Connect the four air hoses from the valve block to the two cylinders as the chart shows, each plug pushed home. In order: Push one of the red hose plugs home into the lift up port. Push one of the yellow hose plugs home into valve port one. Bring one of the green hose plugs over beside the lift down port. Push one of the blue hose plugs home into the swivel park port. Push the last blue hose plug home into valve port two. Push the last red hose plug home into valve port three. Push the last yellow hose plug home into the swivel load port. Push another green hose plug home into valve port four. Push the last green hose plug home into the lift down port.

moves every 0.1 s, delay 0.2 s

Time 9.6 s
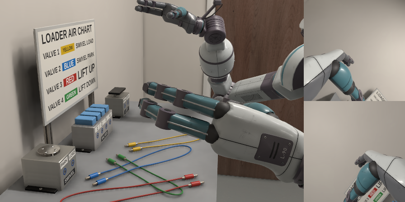C517 R501508546436488425428476565119t521486652i530630654m506630655e587610635 L513534369444491582578526557119t521513652i530370654m506370654e623646351

hold
B500500494
B500500480
B500500462
B500500446
B500500438
B500500437
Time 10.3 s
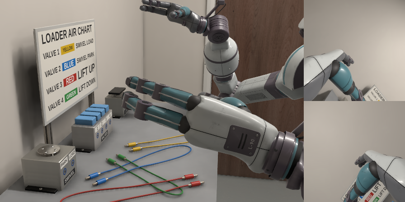C517 R506508558430488430433476571119t521486652i530630654m506630655e595610640 L505534381450491586582526551119t521513652i530370654m506370654e616646354

B500500444
B500500457
B500500475
hold
hold
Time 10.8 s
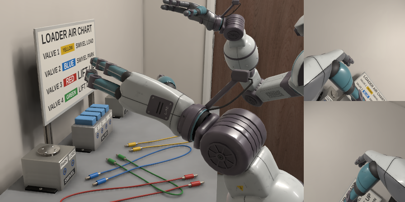C517 R523508589418488444448476582119t521486652i530630654m506630655e628610652 L487534415468491594590526534119t521513652i530370654m506370654e590646368

hold
hold
hold
hold
Li499500500m500508500
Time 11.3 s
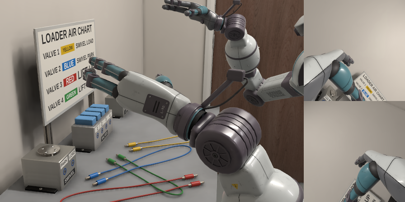C517 R523508589418488445448476582119t521486652i530630654m506630655e630610652 L487534416468491594591526533119t521513652i530370654m506370654e588646369

Li496500500m500532494
Li493500499m501562471
Li493500499m502565445
Lm502541451
hold
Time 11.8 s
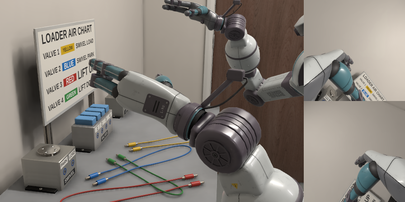C517 R523508589418488445448476582119t521486652i530630654m506630655e630610652 L487534416468491594591526533098t521514652i525371653m506419639e588646369

Lm501503491
Lm501501493
Li500503501
L500503500t500496501i500511502
L500508500t500493502i500514502
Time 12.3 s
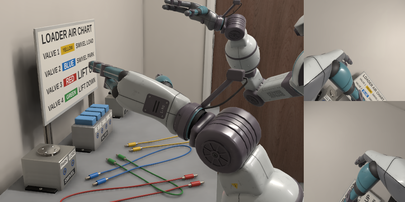C517 R523508589417488445448476582119t521486652i530630654m506630655e630610652 L487534416468491594591526533085t521514652i522371653m509446595e588646369

L500508500t500490501i500514501
Lt500489500i500511500
Lt500489500i500511500
L500500500t500490500i500511495
Lt500490500i501511489
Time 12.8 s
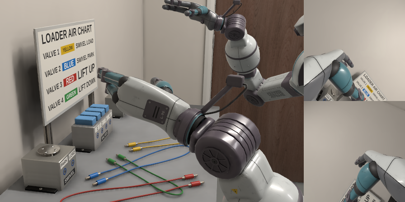C517 R523508589418488445448476582119t521486652i530630654m506630655e630610652 L487537416468491594591526533064t522501653i522390655m509446593e589648370

Lt500490499i502510485
Lt500490493i502509485
L500499500499500501500t501489487i502509491
L499498501499499501500t502489482i501509496
L499497502498499502500t502491486i501509499e501496495
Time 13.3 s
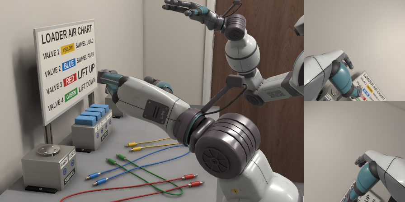C517 R523508589418488445448476582119t521486652i530630654m506630655e630610652 L487537416468491594591526533038t522485650i524408637m509446593e589648370

L499496504497499503500t501492492i501505500e502494492
L498496504497498503500t500491497i500505500e501493491
L498495504496498504500t500492499i500504500e501493491
L498494505495497505500t500493500e501491489
L498493506495497506500t500498500i500502500e502489488
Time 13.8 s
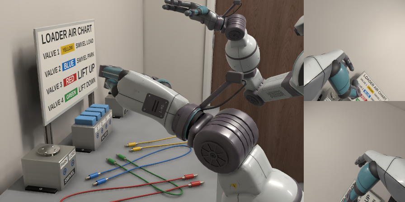C517 R523508589418488445448476582119t521486652i530630654m506630655e630610652 L486535418466494594588532534019t524471634i526418635m509446593e589646367

L497494508494497506500t500498500e502489487
L497492508493497507500t500498500e501486486
L497493509493497508500t500496500e502485485
L498493510492496508500t501498499i501504499m500500499e503484484
L498493511492496509500t500499500i500501500m499500500e503482483
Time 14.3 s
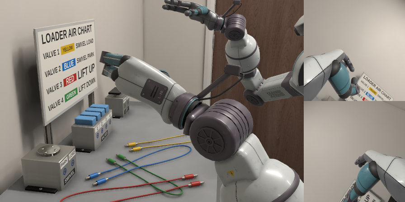C517 R523508589417488445448476582119t521486652i530630654m506630655e630610652 L485531421461501592582546534012t524465634i526421635m509446593e590640361

L498492512491497510500t500499499i500502499e503480482
L498493513490497510500t500499500i500498500m500500501e503478481
L499494514490496511500e504477481
L500495516489496512500e504476481
L501495517488497512500e504474481
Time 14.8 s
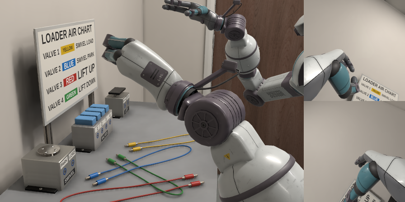C517 R523508589417488445448476582119t521486652i530630654m506630655e630610652 L483528427455509589571564530008t524462633i526422635m508446593e592629351

L502496518488498513500e504471481
L502498519488498514500e505469480
L503500519487498514500e505467481
L504501519487499514500e506465481
L506503520487499515500e508463481
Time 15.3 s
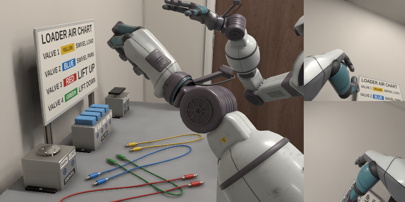C517 R523508589417488445448476582119t521486652i530630654m506630655e630610652 L484527437447516583551584516009t524462633i526421635m509446593e594615341

L507506521486500516500e507460482
L509506523486501516500e506457483
L511505525487503517500
L515502527490506515500
L516500524494508512500e496469494
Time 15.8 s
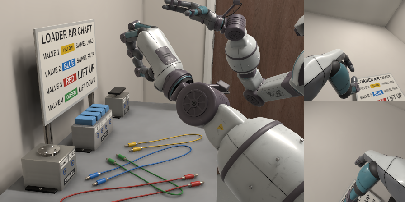C517 R523508589417488445448476582119t521486652i530630654m506630655e630610652 L487529448441520578525597494009t524462633i526421635m509446593e596597333

L516498521496509508500e495477496
L517499519496510506500e495481498
L518501518496510506500e495482499
L518504517495510505500e496484499
L519508516494511504500e496484499
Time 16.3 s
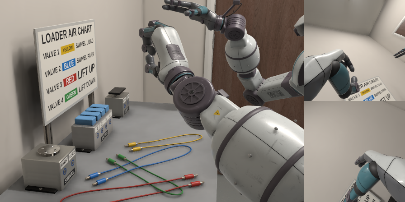C517 R523508589417488445448476582119t521486652i530630654m506630655e630610652 L496529460449519584505598481009t524462633i526421635m509446593e594584330

L520510514493511504500e498484498
L520513512492511504500e499484498
L519516511491511502500e499486499
L519518510490510501500
L519521510490510499500
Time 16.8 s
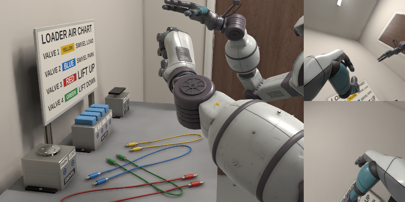C517 R523508589417488445448477582119t521486652i530630654m506630655e630610652 L507535468463526589493595469009t524462633i526421635m509446593e593576329

L518522509489510498500
L516523508489509497500
L515524507488508496500e497492500
L515525506488508495500e497492500
L514526504487507495500e496493501
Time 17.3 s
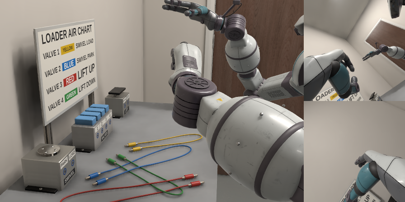C517 R523508589417488445448476582119t521486652i530630654m506630655e631610652 L516547473478543588489588454009t524462633i526421635m509446593e592572329

L513527502487506495500e497494501
L511527500487505495500e497494501
L509527499486504494500e497494501
L508527497486502494500e498493501
L507527495486501494500e499494501
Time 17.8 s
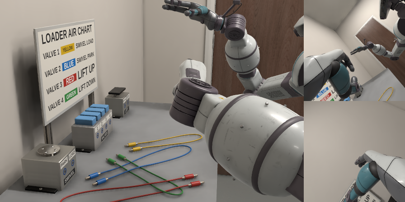C517 R523508589417488445448476582119t521486652i530630654m506630655e630610652 L524562474492563577491577436009t524462633i526421635m509446593e591568330

L506526494486501495500e499495500
L504526493486500495500e498495501
L502525491486499495500e499495500
L501524490486498495500e499495500
L501523490486498496500e499496500
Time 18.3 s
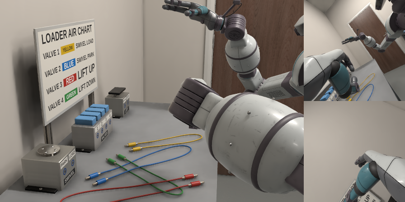C517 R523508589417488445448476582119t521486652i530630654m506630655e630610652 L527577470500580559497559420009t524462633i526421635m509446593e590565330

L500522489487497496500e499494500
L499520488487496496500
L498518488488495497500
L498518488489495497500
L497517488489495497500e500496499
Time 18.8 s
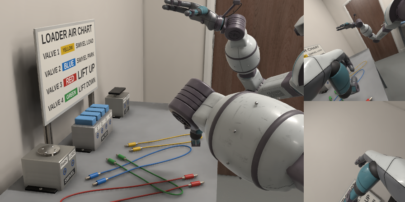C517 R523508589417488445448476582119t521486652i530630654m506630655e630610652 L527589463505592540506539408009t524462633i526421635m509446593e590563330

L497516488489495497500e499495500
L497513488490495498500e500495499
L497513488491495498500e500496500
L496511489492495499500e501497499
L496510490492495499500e500497499
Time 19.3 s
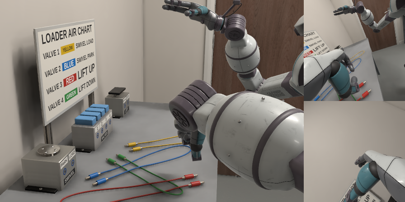C517 R523508589417488445448476582119t521486652i530630654m506630655e630610652 L525598456507597523517522404009t524462633i526421635m509446593e591561330

L497510490493495499500e501498500
L497508491494495499500e500498500
L497507491494496500500e501499499
L497506492495497500500e499498500
L497505494496497500500
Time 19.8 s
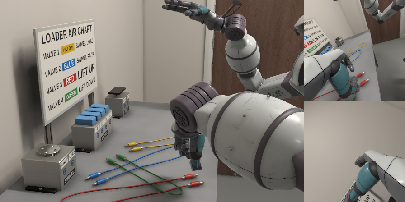C517 R523508589418488445448476582119t521486652i530630654m506630655e630610652 L524603450508599512526509404009t524462633i526421635m509446593e591560329

L497504495496497500500
L498503495497497500500
L499503496498498500500
L499502497499499500500
L499501499499499500500
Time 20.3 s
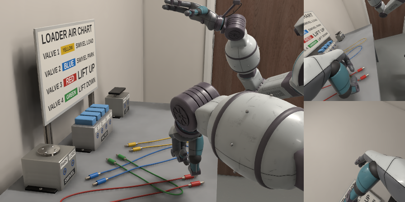C517 R523508589417488445448476582119t521486652i530630654m506630655e630610652 L522605447508600506531503405009t524462633i526421635m509446593e591560329

hold
hold
hold
L506509502
L511518505500499500500t500498499i500502499m500500499
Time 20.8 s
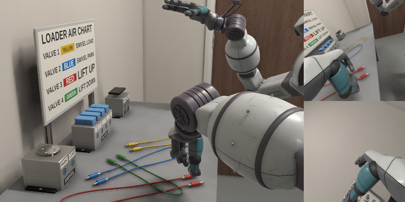C517 R523508589417488445448476582119t521486652i530630654m506630655e630610652 L522606447508600505532502405009t524462633i526421635m509446593e591560329

L511524505500498500500t500499500i500501500
L508523504t500499500i500501500
L504521502500499500500t500497499i500503499m500500497
L502517500t501494498i501506498m500501496
L501511498t500500501i500500501m500500501
